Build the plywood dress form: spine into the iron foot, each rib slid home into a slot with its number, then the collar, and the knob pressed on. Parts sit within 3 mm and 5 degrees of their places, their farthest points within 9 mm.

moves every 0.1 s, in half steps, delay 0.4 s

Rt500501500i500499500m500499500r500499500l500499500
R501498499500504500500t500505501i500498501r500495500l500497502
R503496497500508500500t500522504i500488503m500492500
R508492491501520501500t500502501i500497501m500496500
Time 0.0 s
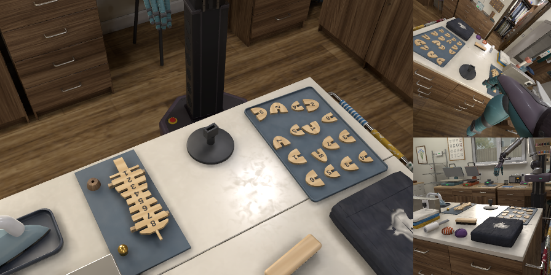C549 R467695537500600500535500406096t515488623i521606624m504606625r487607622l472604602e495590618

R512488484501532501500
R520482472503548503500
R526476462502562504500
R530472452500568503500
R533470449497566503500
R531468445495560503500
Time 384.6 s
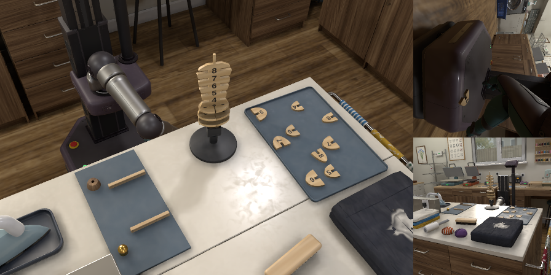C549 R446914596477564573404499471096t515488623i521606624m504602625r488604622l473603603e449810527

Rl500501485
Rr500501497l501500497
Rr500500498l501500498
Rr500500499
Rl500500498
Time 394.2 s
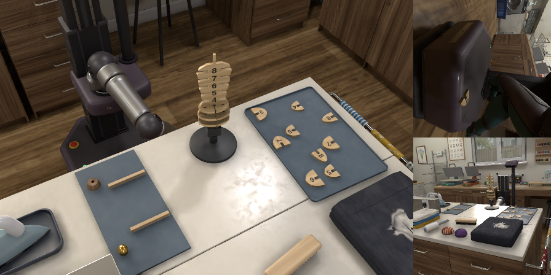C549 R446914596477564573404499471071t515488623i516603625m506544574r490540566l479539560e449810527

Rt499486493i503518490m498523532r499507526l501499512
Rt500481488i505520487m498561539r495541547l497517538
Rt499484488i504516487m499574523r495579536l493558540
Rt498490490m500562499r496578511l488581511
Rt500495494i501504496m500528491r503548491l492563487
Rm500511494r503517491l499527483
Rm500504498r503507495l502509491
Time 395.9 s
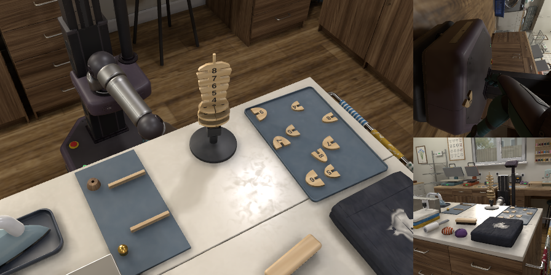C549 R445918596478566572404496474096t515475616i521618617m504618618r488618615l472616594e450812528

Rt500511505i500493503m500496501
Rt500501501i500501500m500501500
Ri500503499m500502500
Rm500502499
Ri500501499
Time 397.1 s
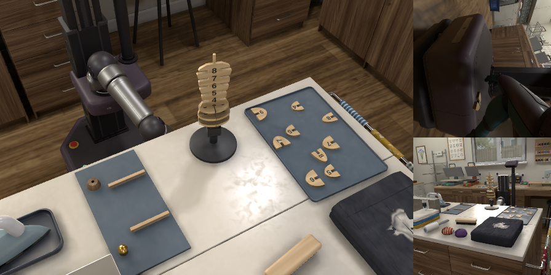C549 R445924597479569569403491479096t515477617i521617617m504617619r488618615l472615595e450817530

Rt500501500i500499500m500499500
Rt500504502i500498501m500499500
Rt500499500i500499500
Rt500502501i500498502m500499501
Rt500506502i500495503m500497502
Rt500502502i500497503m500497503r500496502l500497503
Rt500500501i500498502m500497503
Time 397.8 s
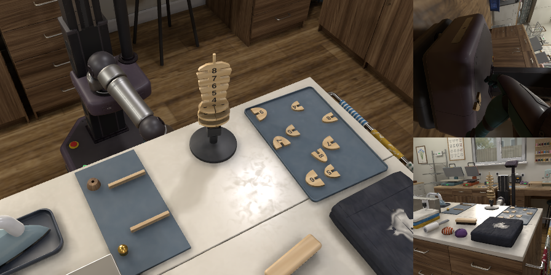C549 R445924597479569569403491479096t515482619i521614619m504615619r488615617l472612597e450817530

Rt500501500i500498501m500500501
Rt500500499i500499500m500498501
Rt500503501i500497501m500499500r500496503l500496503
Rt500504501i500495502m500498500
Rt500500501i500497502m500496502r500498501
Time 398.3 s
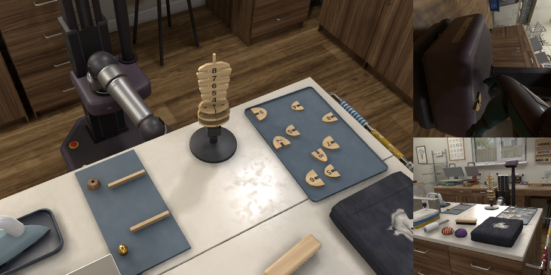C549 R445924597479569569403491479096t515484621i521611622m504612622r488611619l472609599e450817530

Rt500499500i501500500m500500501r500499500
Rt500504501i500498501m500499501
Rt500501501i500501500
Rt500504501i500498500m500498500r500496501l500497501
Rt500504502i500497501m500494501
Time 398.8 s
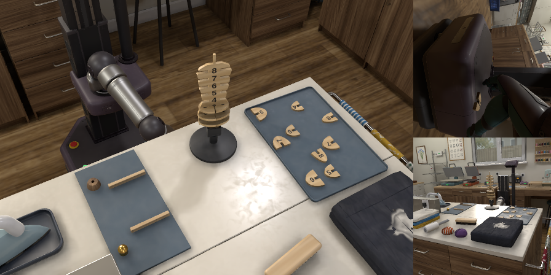C549 R445924597479569569403491479096t515486622i521606624m504609624r488608621l472605602e450817530

Rt500507502i500495501m500495501r500494500l500499501
Ri500497500l500498502
Rt501504501i500502499r500497500
Rt501507502i500504499m500497501
Rt501501500m500499500
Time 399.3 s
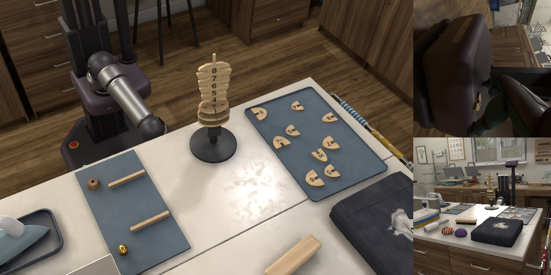C549 R445924597479569569403491479096t515489623i521602625m504607624r488604622l472602603e450817530

Rt501505501m500498500
Rt502509501i500499500m500498500
Rt502512502i500496501m500497500
Rt502499500i500501500m500499500r500498500l500499501
Rt502497499i500502499m500499500r499500500l500501500
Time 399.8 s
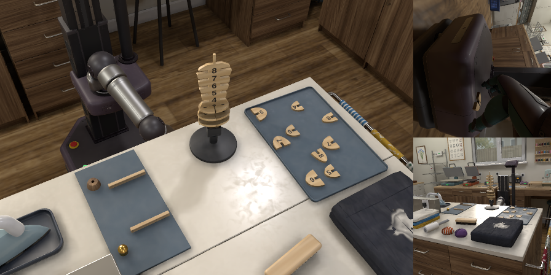C549 R445924597479569569403491479091t513495625i521600626m504602625r488600622l472599605e450817530

Ri500499499m500496500r500497500l500498501
Ri500497499r500497500
Ri500496500
Rt501507501i500499500
Rt501505500i500496500m500496500r500497500l501497501
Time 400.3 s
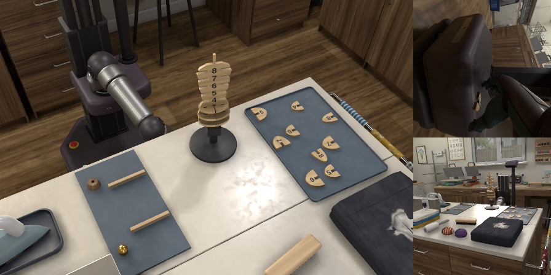C549 R445924597479569569403491479089t514495624i521600626m504599625r487599622l472599605e450817530

Rt501502501i500499500m499500500r500495500l501496502
Rt502506501i500499500m500499500
Rt501502501i500498500m500498500r500499500l500499500
Rt502506501m500498500r500497500l500497501
Rt502510501i500497500m500498500
hold
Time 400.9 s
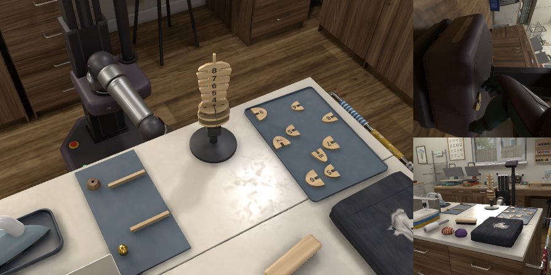C549 R445924597479569569403491479083t514496624i521594625m504594625r488593622l473594607e450817530

hold
Rt501501500r500502500l500502499
Rt501505501i500498500m500499500r500497500l500498501
Rt501509501i500497500m500498500
hold
Rt502503501i501500500m500499500r500498500l500497500
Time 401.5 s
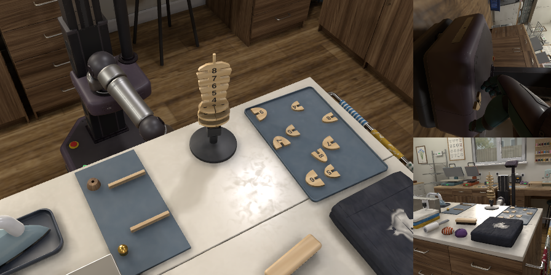C549 R445924597479569569403491479080t514497624i521591625m504592625r488589622l473591609e450817530

Rt502507501i500498500m500499500
Rt502503501i500499500r500498500l500498500
Rt502509501i500497500m500498500
Rt502510501
Ri500498500
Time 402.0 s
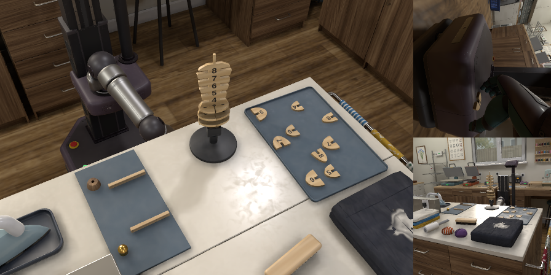C549 R445924597479569569403491479078t513496624i521588625m504590625r488586622l473588610e450817530

Rt501501500i501500500r500503500l500503500
Rt501506501i500498500m500499500r500498500l500498500
Rt501502500i499500500m500499500r500503500l500501500
Rt502507501i500498500m500499500r500496500l500497499
Rt502510502i500497500m500498500
Rt501503501i501500500m500499500r500502500l500501500
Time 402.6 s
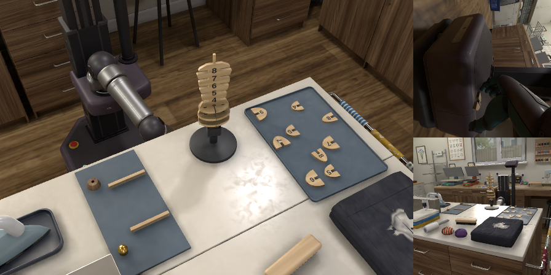C549 R445924597479569569403491479076t514496624i521585625m504588625r488585622l472588610e450817530

Rt502507501i500499500m500499500r500498500l500499500
Rt502510501i500498500m500499500
hold
hold
Rt501504501i500499500
Rt501508501i500497500m500498500r500498500l500498500
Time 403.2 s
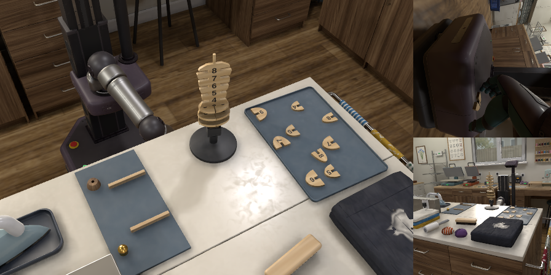C549 R445924597479569569403491479074t514496624i521583625m504586625r488584622l472585610e450817530

Rt501503501i500499500m500499500
Rt502508501i500497500m500499500r500498500l500498500
Rt502509501m500499500
hold
Rt501501500i500501500r500505500l500505500
Rt501505501i500497500m500499500r500497500l500497500
Rt501509502i500496500m500498500l500496500
Rt501505501i500498500m500499500r500496500l500496500
Rt502510501i500497499m500499499r500498500l500499500
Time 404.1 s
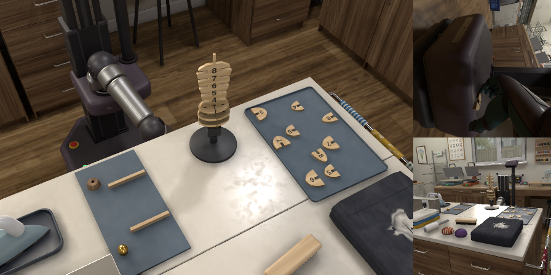C549 R445924597479569569403491479070t514496624i521578626m504584625r488579622l473580609e450817530

Rm500499500l500499500
hold
Rt501501500i500501500r500507500l500507500
Rt501506501i500499500m500499500r500498500l500498500
Rt501502501i500501501r500505500l500505500
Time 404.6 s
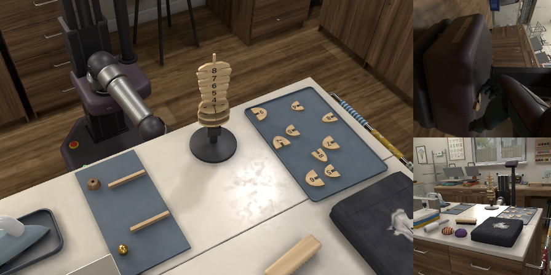C549 R445924597479569569403491479067t514496624i521575625m504582625r488576622l472578609e450817530

Rt502507501i500499500r500495500l500495500
Rt502510501i500498500m500498500
hold
hold
Rt501504501i501500500r500502500l500502500
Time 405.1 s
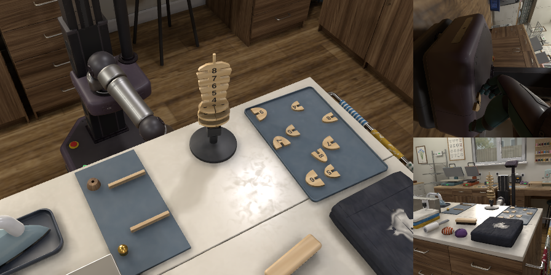C549 R445924597479569569403491479067t514496624i521574625m504581625r488578622l472581610e450817530

Rt501509502i500498500m500499500r500498500l500498500
Rt501505501i500499500r500502500l500502500
Rt501509501i500498500m500498500r500497500l500497500
Rt502510501
hold
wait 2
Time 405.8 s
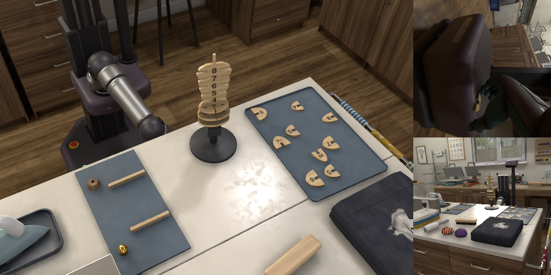C549 R445924597479569569403491479064t514496624i521572625m504578625r488574622l472576610e450817530

Rt501503501m500499500r500501500l500501500
R497500500t501508501i500497500m500498500r500498500l500498500
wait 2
Rt501501500i501500500r499509500l501508500
Rt501505501i500498500m500499500r499498500l501498500
Rt501508501i500497499
Rm500499500
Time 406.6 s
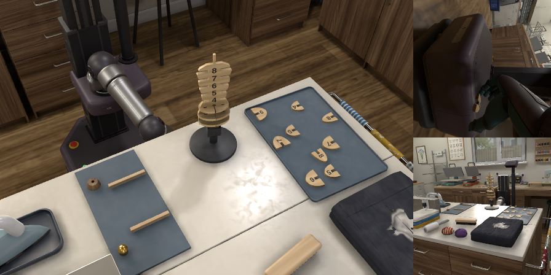C549 R445924597479569569403491479061t514496624i521570625m504575625r488570622l472572610e450817530

Rt501504501i500499500r500503500l500503499
Rt502508501i500499500m500499499r500499500l500499500
Ri500499500
Rm500499500l500497500
hold
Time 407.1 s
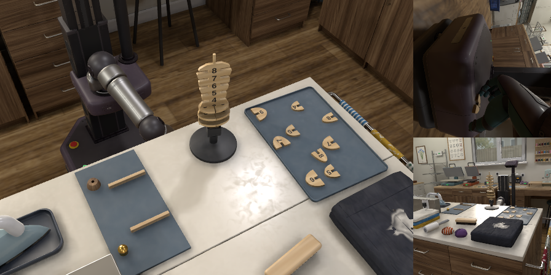C549 R445924597479569569403491479059t514496624i521567624m504574625r487568622l473570610e450817530

hold
Rt501501500i500502500m500501500r500509500l500511500
Rt501506501i501500500m499500500r500499500l500499500
Rt501509501i500499500m500499500
Ri500498500
hold
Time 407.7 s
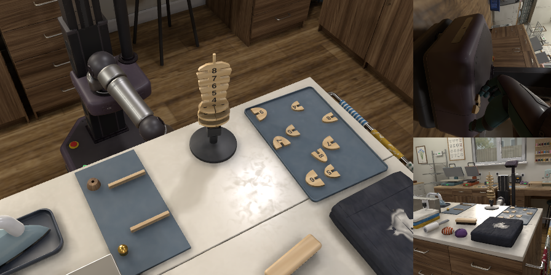C549 R445924597479569569403491479058t514497624i521567625m504573625r487567622l473569609e450817530

Rt501502500i500502500m500501500r500509500l500512500
Rt501507501i501500500m500499500r501500500l500501500
Rt501509501i500499500l500496500
hold
Rr500498500l500497500
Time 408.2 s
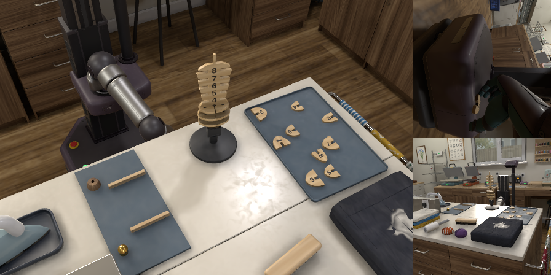C549 R445924597479569569403491479058t514497624i521567625m504572625r487566622l473568609e450817530

Rt501505501i500501500r500506500l500506500
Rt502510501i500499500m500499500r500499500l500500499
Rl500498500
hold
hold
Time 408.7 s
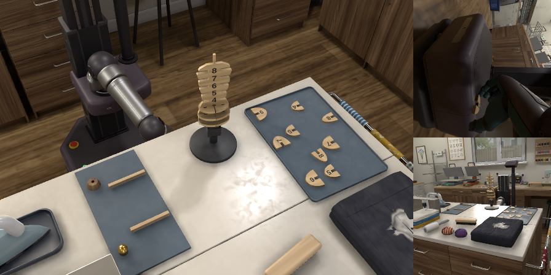C549 R445924597479569569403491479058t514497624i520567625m504571625r488567622l472568610e450817530

Rt501505501i501500500r499507500l500507500
Rt501510501i500498500m500499500r499499500l500499500
hold
hold
hold
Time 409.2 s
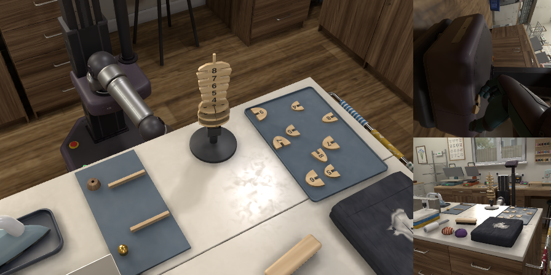C549 R445924597479569569403491479057t514497624i520567625m504570625r488566622l472568610e450817530

Rt501505501i501499500r500508500l500508500
Rt501510501i501497499m500499500r500499500l500499500
hold
Rt501510501
hold
